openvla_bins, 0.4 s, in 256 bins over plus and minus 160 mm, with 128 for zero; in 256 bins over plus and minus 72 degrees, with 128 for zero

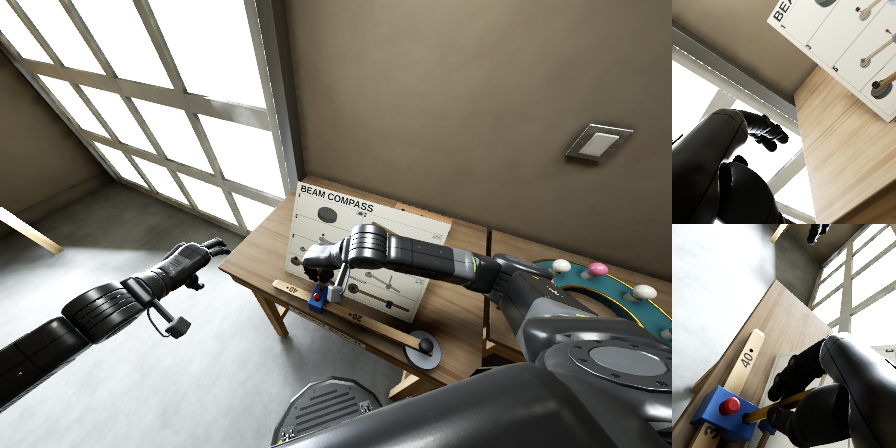R -43 141 592, -1 63 77, -90 -35 27, 3, tips 15 37 124, 23 54 124, 6 57 125, -10 43 56, -22 42 51. L -310 109 563, -7 29 96, -45 85 -29, 84, tips 15 3 124, 24 -97 126, 7 -97 125, -10 -40 66, -21 -39 60. Base. Head -15 47. Camera 656, 0 -68 -73

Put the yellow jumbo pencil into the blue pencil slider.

129 133 134 127 127 129 0 129 129 128 128 127 128 128 128 128 128 128 128 128 128 128 128 128 128 128 128 128 225 128 128 128 128 128 128 128 128 128 128 128 128 128 128 128 128 128 128 128 128
